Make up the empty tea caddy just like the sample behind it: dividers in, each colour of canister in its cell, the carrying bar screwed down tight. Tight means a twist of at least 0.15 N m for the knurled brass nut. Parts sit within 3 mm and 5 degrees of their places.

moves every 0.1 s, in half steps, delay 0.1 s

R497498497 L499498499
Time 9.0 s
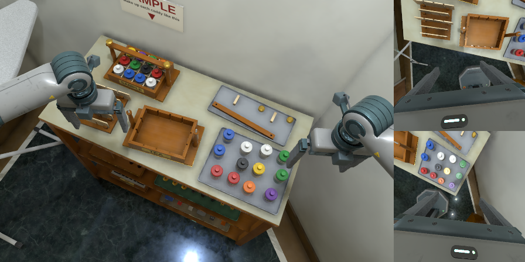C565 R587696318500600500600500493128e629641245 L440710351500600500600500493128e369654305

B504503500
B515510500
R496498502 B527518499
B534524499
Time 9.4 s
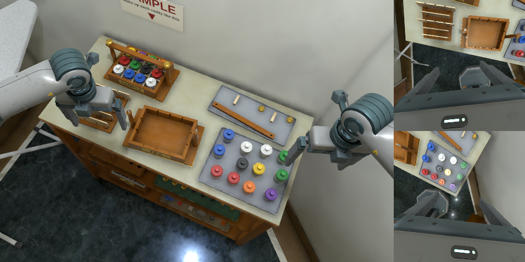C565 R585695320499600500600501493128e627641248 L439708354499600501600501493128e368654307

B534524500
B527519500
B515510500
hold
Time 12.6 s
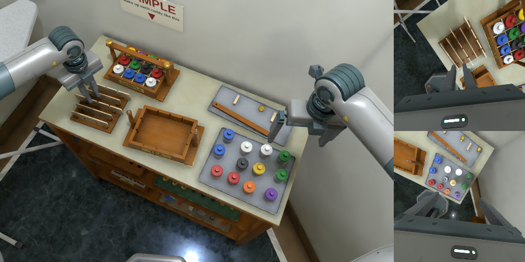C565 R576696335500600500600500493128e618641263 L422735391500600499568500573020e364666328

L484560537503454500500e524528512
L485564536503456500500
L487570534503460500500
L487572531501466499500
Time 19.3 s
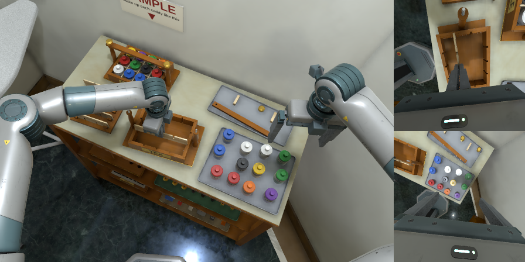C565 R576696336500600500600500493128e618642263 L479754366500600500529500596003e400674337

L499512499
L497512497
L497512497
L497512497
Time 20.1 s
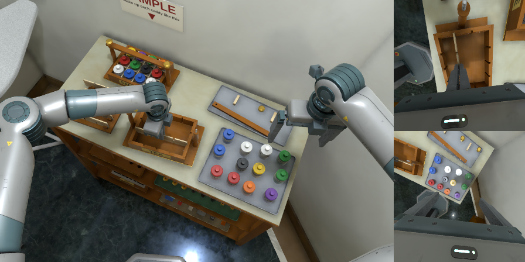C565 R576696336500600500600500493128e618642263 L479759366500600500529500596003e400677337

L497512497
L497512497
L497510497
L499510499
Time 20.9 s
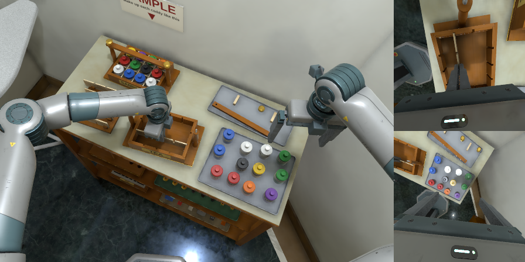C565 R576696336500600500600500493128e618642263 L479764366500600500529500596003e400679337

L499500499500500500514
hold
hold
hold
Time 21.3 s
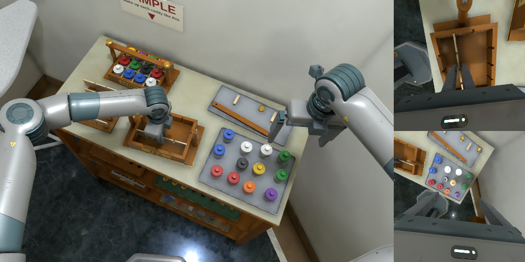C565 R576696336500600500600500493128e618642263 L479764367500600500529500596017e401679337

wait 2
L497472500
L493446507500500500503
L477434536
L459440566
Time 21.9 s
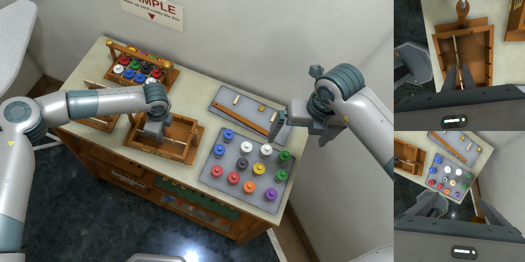C565 R576696336500600500600500493128e618642263 L479759367500600500529500596020e400677337

L441458590500502500500
L431472603
L423484604500504500500
L417490601
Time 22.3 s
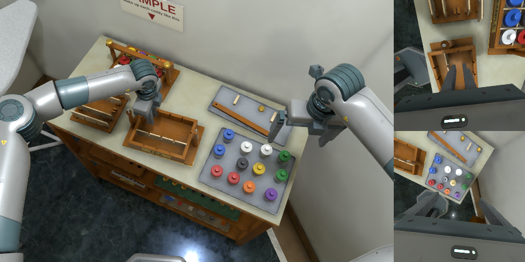C565 R576696336500600500600500493128e618642263 L469752383500600500530500595020e398674337

L410494594
L404496591503502500500
L399496586503502500500
L393496580
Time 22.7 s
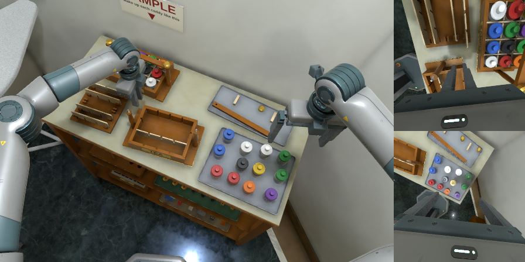C565 R576696336500600500600500493128e618642263 L454751400500600499531500595020e397675337

L388498573501502501500
L387500566501502501500
L391508556
L401518546503502500500
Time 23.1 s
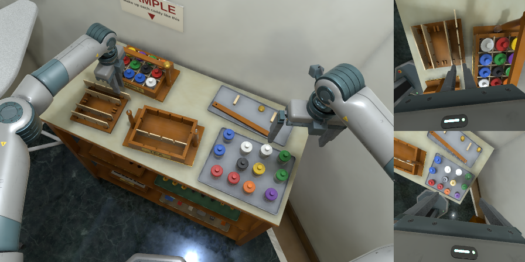C565 R576696336500600500600500493128e618642263 L436751413500600499533501595020e396677337

L426526531
L451530519501502501500
L476522508
hold
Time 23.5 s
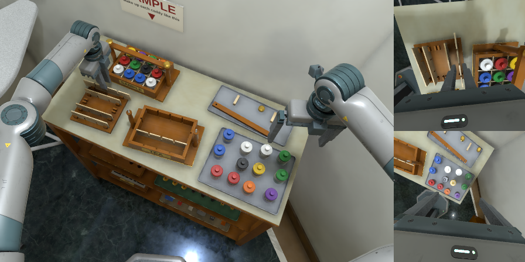C565 R576696336500600500600500493128e618642263 L424756419501600500533500594020e397681337

hold
L497500494
hold
hold
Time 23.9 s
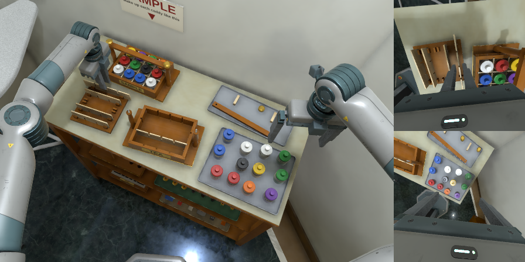C565 R576696335500600500600500493128e618642263 L423757419500600500534500594020e398682337

L497508494
L498516493
L498524493
L498526496
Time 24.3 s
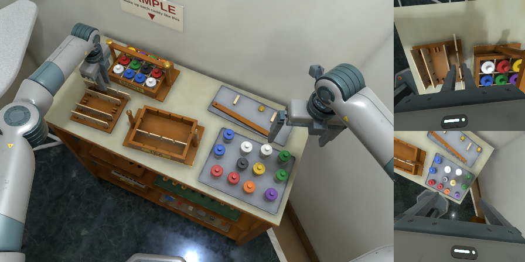C565 R576696336500600500600500493128e618642263 L423759419500600500534500594020e398683337

L498524496
L498520496
L498514496
hold
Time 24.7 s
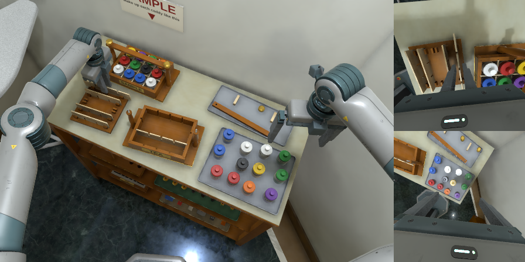C565 R576696336500600500600500493128e618642263 L423763419500600500534500594020e399685337

L497504494
L497500494
L497500494500500500480
L498498496
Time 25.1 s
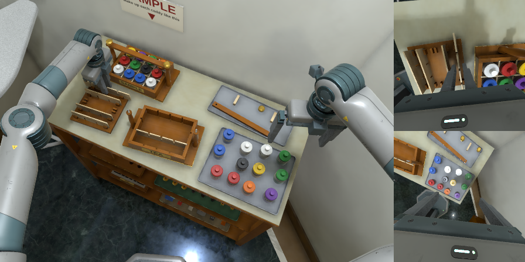C565 R576696336500600500600500493128e618642263 L423764419500600500534500594018e399686337

hold
hold
L497494494
L497476494
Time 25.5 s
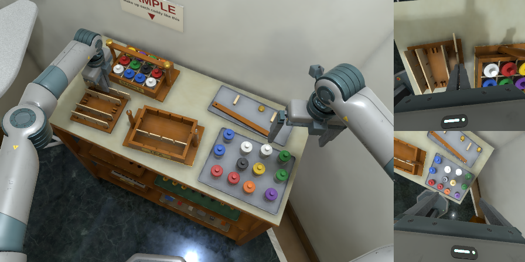C565 R576696336500600500600500493128e618642263 L423764419500600500534500594003e400686337

L503454491
L525438477
L554434458501498499500
L577446440
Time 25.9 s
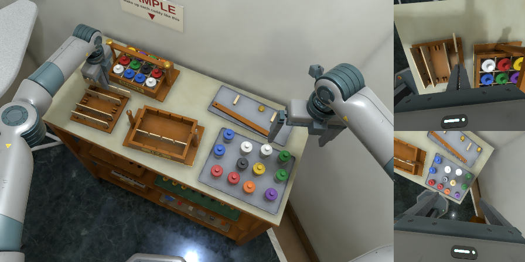C565 R576696336500600500600500493128e618642263 L426757417500600500534500594003e397682337

L590460432499498499500
L597474427
L603482427499498499500e516480501
L602486426499498499500
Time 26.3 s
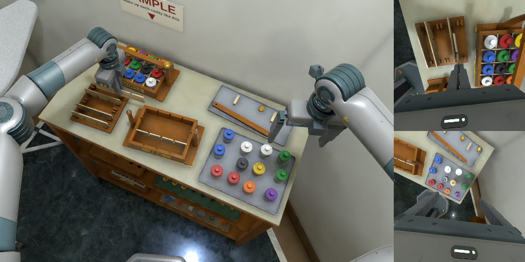C565 R576696335500600500600500493128e618642263 L441751406500600501533500595003e391676336

L602486426499498499500
L600486427499498499500
L600486427499498499500
L600490427499498499500
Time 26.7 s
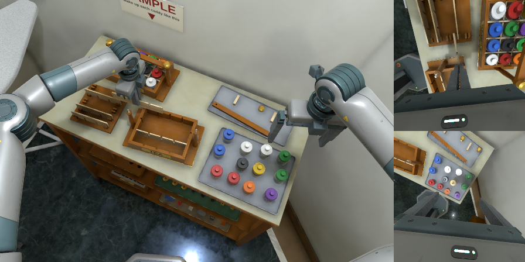C565 R576696335500600500600500493128e618642263 L459749394500600500531500595003e395673337

L599492429499498499500
L592502433500498500500
L582510440500498500500
L560520455
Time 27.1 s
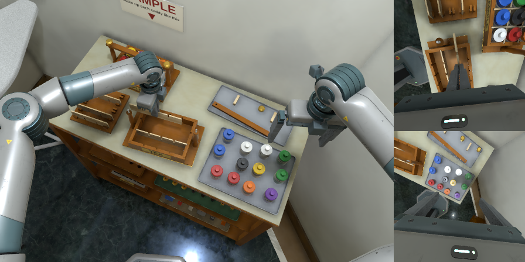C565 R576696336500600500600500493128e618642263 L476748382500600500530500595003e403672337

L536526471
L515520484
L504512493
hold
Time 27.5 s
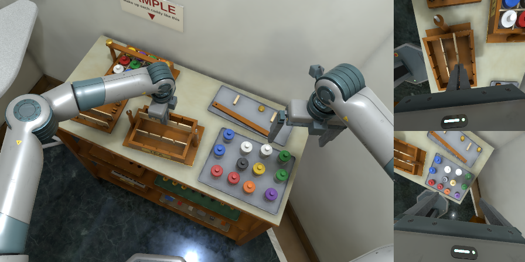C565 R576696336500600500600500493128e618642263 L482752378500600500530500596003e408674337

hold
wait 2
L497500500
L497504500
L497508500
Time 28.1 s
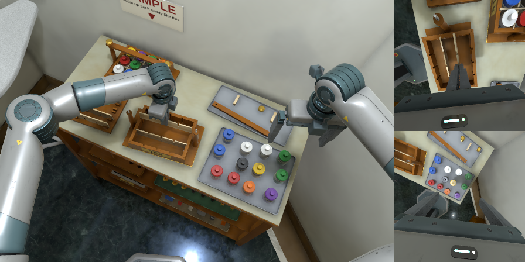C565 R576696336500600500600500493128e618642263 L483753378500600500530500596003e408674337

L499510499501498499500
L499510499
L499510499
L497510497
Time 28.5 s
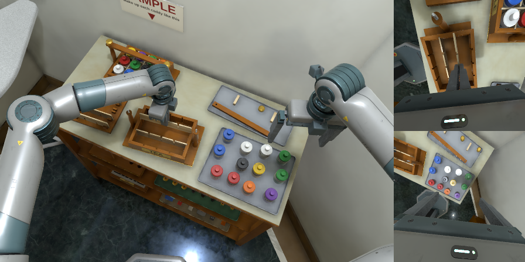C565 R576696336500600500600500493128e618642263 L483755378500600500529500596003e408675337

L497512497
L497512497
L499512499
L499510499
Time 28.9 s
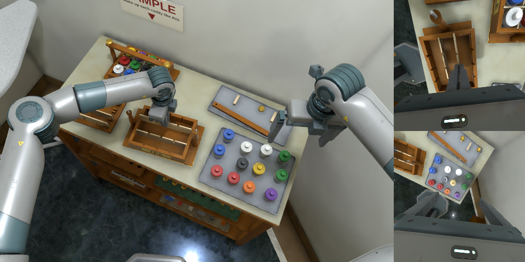C565 R576696336500600500600500493128e618642263 L482757378500600500529499596003e408677337

L499510499
L497510497
L497512497
L499512499
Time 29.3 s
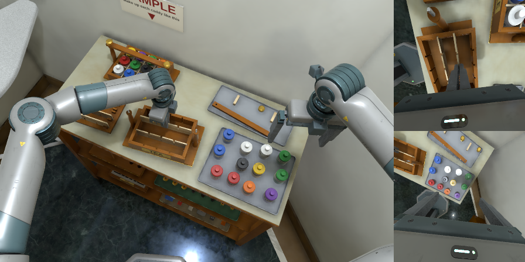C565 R576696336500600500600500493128e618642263 L483759378500600500529500596003e408678337

L499512499
L499510499
L497510497
L497512497
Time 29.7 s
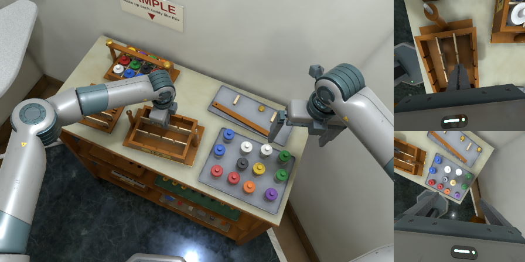C565 R576696336500600500600500493128e618642263 L483762378500600500529499596003e408680337

L497512497
L499510499
L499506499
hold
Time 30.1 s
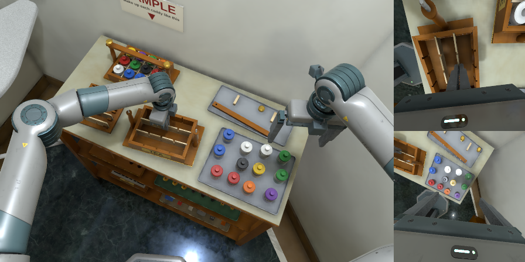C565 R576696336500600500600500493128e618642263 L482764378500600500529500596003e408681337

L497500497500500500514
hold
hold
L499498499
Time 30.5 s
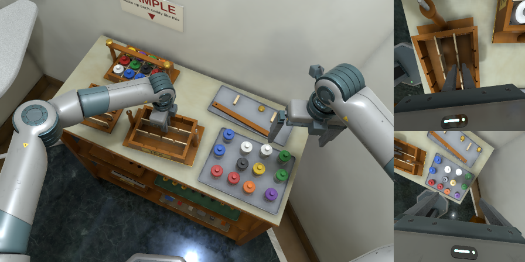C565 R576696336500600500600500493128e618642263 L482764378500600500529500596017e408681337

hold
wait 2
L497474497
L492450503500500500503
L468436525
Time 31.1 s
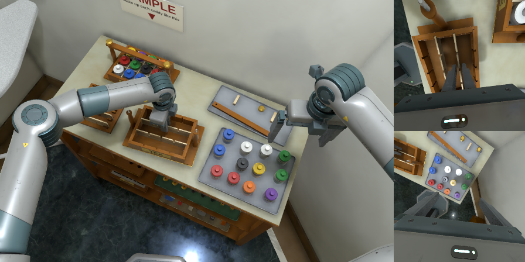C565 R576696336500600500600500493128e618642263 L482762378500600500529500596017e408681337

L443440548
L417454564500502500500
L402470567
L394484562
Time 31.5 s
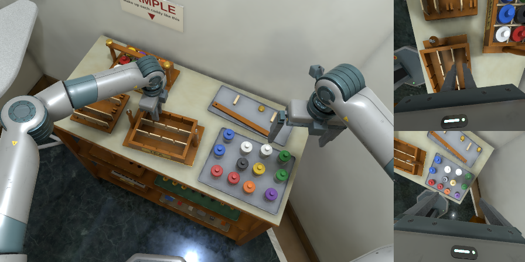C565 R576696335500600500600500493128e618642263 L473753386500600500530500596020e404676337

L387490555500502500500
L382494545e440496493
L379494534500504500500
L375494521
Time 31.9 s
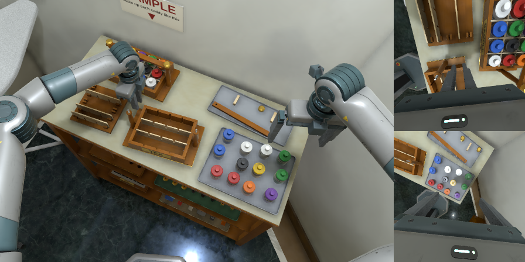C565 R576696336500600500600500493128e618642263 L454752396500600500531500595020e394675337

L373494508
L373498497501502501500
L374502487
L384512480500502500500
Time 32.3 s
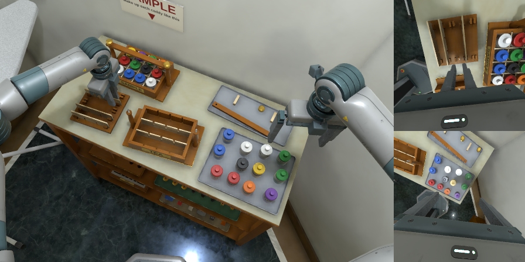C565 R576696336500600500600500493128e618642263 L432751398500600500532500595020e379674334

L396520475500502500500
L426528479
L453528483
L479520491
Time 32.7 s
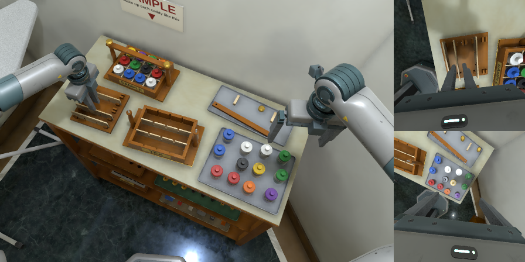C565 R576695335500600500600500493128e618642263 L416755394500600501533499594020e364676328

L491510495
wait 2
L497498497
hold
L499508499
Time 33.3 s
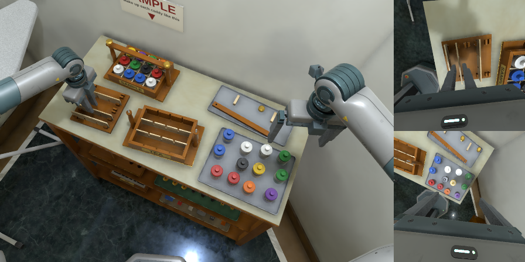C565 R576696336500600500600500493128e618642263 L415757394500600500533500594020e361677327

L499526499500502500500
L499536499
L499534499
L499522499500500500500
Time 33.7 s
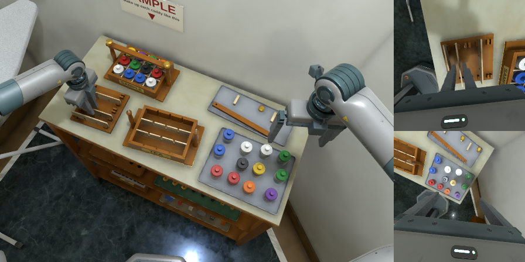C565 R576696336500600500600500493128e618642263 L414762394500600500534500594020e362679328

L500512497
L500506497
hold
hold
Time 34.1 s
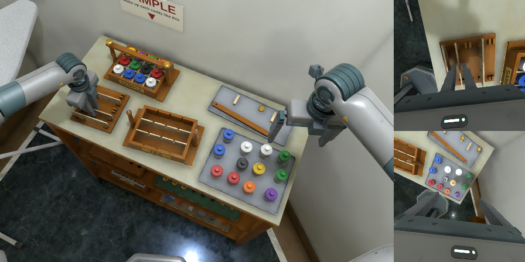C565 R576696336500600500600500493128e618642263 L415764394500600500534500594020e362681328

L497498497500500500480
hold
hold
hold
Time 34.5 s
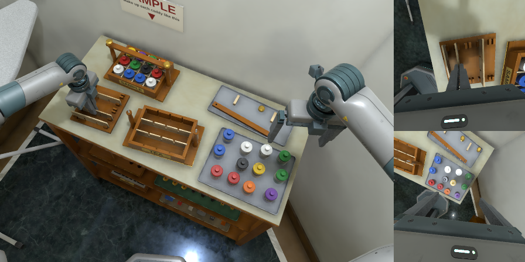C565 R576696336500600500600500493128e618642263 L414764394500600500534500594003e362681328

L499494499
L501472499
L510450501500504500500
L537438511500514500500
L567442520500526500500
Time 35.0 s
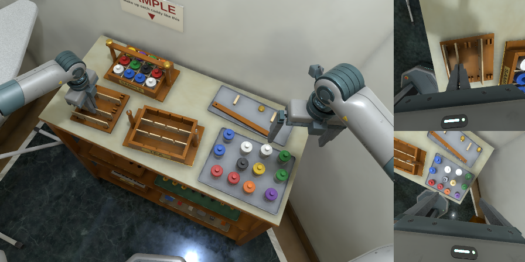C565 R576696336500600500600500493128e618642263 L415761394500600500534500594003e362679328

L588456524500536500500
L595468522500544500500
L594478515500546500500e587494525
L591484509501548499500e587492525
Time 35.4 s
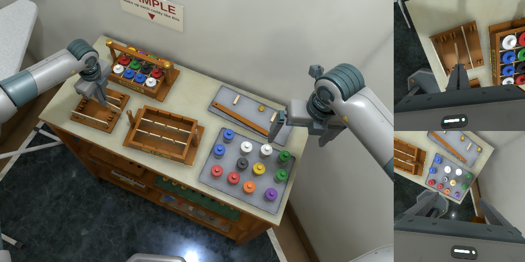C565 R576696336500600500600500493128e618642263 L428753398500600499551501586003e374676332

L589488502501548499500e582496521
L588490498501548499500
L585490493501546499500
L583492488501546499500
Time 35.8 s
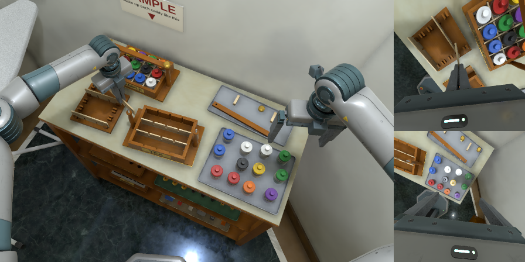C565 R576696335500600500600500493128e618642263 L444750399500600499573500568003e387674336

L580492483501546499500
L579490476500548500500
L577490469500548500500
L577490463500546500500
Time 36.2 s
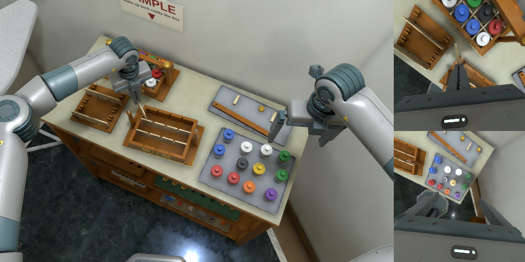C565 R576696336500600500600500493128e618642263 L458749397500600500589500545003e397674337

L575490459500546500500
L573490453500546500500
L570492448501548499500
L569494442501548499500
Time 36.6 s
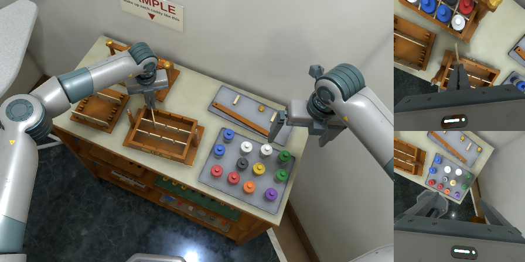C565 R576696336500600500600500493128e618642263 L471748390500600500598500519003e405674337

L567496436499546499500
L564498431499546499500
L561504428499544499500
L555512428500540500500
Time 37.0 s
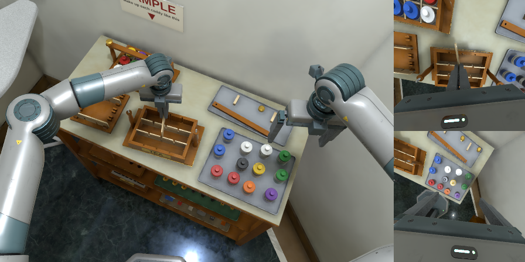C565 R576696335500600500600500493128e618642263 L483747380500600500600500491003e409673337

L543520441500528500500
L527526457500518500500
L514520474
hold
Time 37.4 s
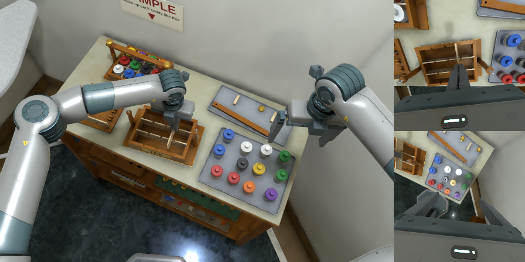C565 R576696335500600500600500493128e618642263 L492751370500600500596500472003e413675337

L500502494499500499500
hold
hold
hold
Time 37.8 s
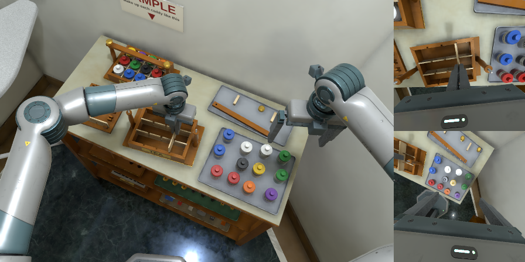C565 R576696336500600500600500493128e618642263 L492752368500600500596500471003e413676337

L499500499
L500504500501500501500
L500508500
L499510499
L497512497
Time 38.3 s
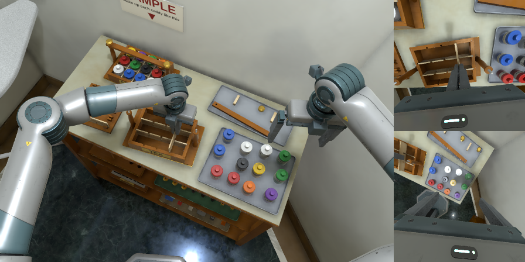C565 R576696336500600500600500493128e618642263 L493753369500600500596500471003e414676337

L497512497
L496512499
L499512499
L499512499
